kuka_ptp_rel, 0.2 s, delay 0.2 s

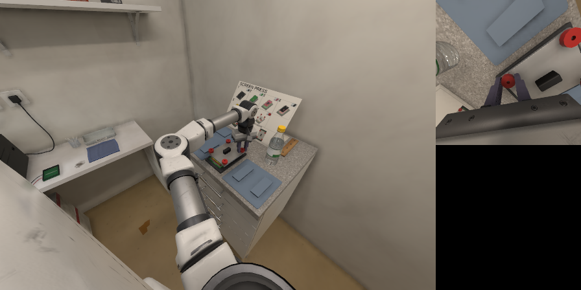R joints -59 97 91 81 83 90 114, 801 189 59, 0 0 -100, -70 72 0, 26. Torso joints 625. Base. Camera 246 39 556, 68 36 -64, 46 -89 0

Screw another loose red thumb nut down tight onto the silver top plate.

PTP_REL {A1 0.10, A2 -0.06, A3 -0.06, A4 -0.08, A5 0.03, A6 0.00, A7 1.51}
GRIP(15.5)
